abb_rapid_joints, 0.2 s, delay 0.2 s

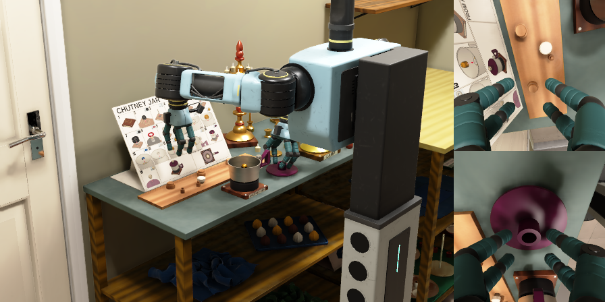R joints 41 60 -67 115 -109 67 52, 389 -176 38, 1 30 -95, -100 5 1, 42, tips 18 -29 131, 19 29 131, -19 29 131, -19 -29 131. L joints 92 24 -106 75 -84 75 -143, 549 118 132, 1 0 -100, -98 21 -1, 38, tips 18 27 131, 19 -27 131, -19 -27 131, -19 27 131. Torso joints 737. Base. Camera -919 1446 887, 64 -67 -36, -73 -69 -1
T_ROB_R: MoveAbsJ [40.6,60.2,-66.9,114.6,-108.6,66.9,51.5], vmax, fine, tool0;
T_ROB_R: g_MoveTo 41.9;
T_ROB_R: Set_thumb [18.3,-29.2,130.8];
T_ROB_R: Set_index [18.6,28.8,131.0];
T_ROB_R: Set_middle [-18.6,28.7,130.9];
T_ROB_R: Set_ring [-18.6,-29.0,130.9];
T_ROB_L: MoveAbsJ [91.7,24.4,-106.0,74.6,-84.5,75.2,-142.9], vmax, fine, tool0;
T_ROB_L: g_MoveTo 38.0;
T_ROB_L: Set_thumb [18.4,27.3,131.1];
T_ROB_L: Set_index [18.6,-26.9,130.9];
T_ROB_L: Set_middle [-18.6,-27.3,131.4];
T_ROB_L: Set_ring [-18.6,26.8,131.2];
Set_torso [737.5];
Set_base [0.0,0.0,0.0];

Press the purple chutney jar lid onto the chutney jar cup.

T_ROB_R: MoveAbsJ [40.2,59.9,-67.3,113.9,-109.2,66.2,51.3], vmax, fine, tool0;
T_ROB_R: g_MoveTo 39.5;
T_ROB_R: Set_thumb [18.3,-26.8,130.8];
T_ROB_R: Set_index [18.6,25.9,131.0];
T_ROB_R: Set_middle [-18.6,25.9,130.9];
T_ROB_R: Set_ring [-18.6,-26.1,131.0];
T_ROB_L: g_MoveTo 37.9;
T_ROB_L: Set_thumb [18.4,27.4,131.0];
T_ROB_L: Set_index [18.6,-26.9,130.8];
T_ROB_L: Set_middle [-18.6,-27.4,131.3];
T_ROB_L: Set_ring [-18.6,26.6,131.1];
Set_base [0.0,0.1,0.0];
